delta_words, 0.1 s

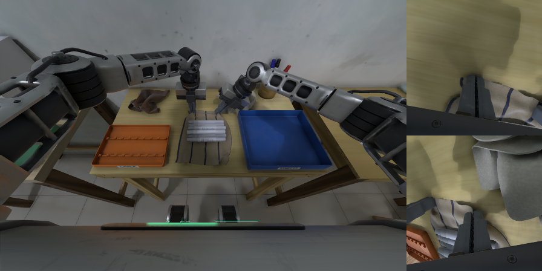R 64 422 405, -54 84 0, 84 54 -1, 2. L -46 428 427, -1 100 0, 100 1 -1, 2. Base. Head 0 56. Camera 442, 0 83 56, 100 0 0

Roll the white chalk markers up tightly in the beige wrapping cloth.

R up 1 tipright 1 open 2 L near 1 tipright 3 open 2 E499499
